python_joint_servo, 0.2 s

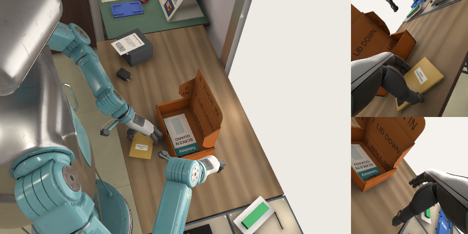R joints 28 49 -39 126 30 -76 43, 435 -218 926, -1 1 -100, 98 18 0, 96, tips 15 -9 124, 21 102 125, 4 102 126. L joints 38 29 -84 117 4 -70 59, 330 21 814, 1 0 -100, -86 52 -1, 72, tips 15 -2 124, 21 -89 126, 4 -89 125. Torso joints 357. Base. Camera 148 -522 1883, 26 47 -84, 92 -39 6
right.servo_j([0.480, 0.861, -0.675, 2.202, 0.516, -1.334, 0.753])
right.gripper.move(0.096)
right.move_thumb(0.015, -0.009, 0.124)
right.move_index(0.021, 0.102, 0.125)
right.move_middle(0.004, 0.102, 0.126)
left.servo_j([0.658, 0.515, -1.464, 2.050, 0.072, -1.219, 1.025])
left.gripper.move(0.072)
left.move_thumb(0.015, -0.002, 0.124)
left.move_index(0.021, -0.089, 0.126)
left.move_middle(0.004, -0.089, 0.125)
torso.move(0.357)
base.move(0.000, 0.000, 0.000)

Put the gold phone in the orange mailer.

right.servo_j([0.481, 0.861, -0.675, 2.203, 0.516, -1.335, 0.753])
right.move_index(0.021, 0.101, 0.126)
left.servo_j([0.660, 0.518, -1.460, 2.063, 0.077, -1.231, 1.024])
left.gripper.move(0.057)
left.move_thumb(0.016, -0.020, 0.124)
left.move_index(0.020, -0.077, 0.125)
left.move_middle(0.004, -0.083, 0.125)
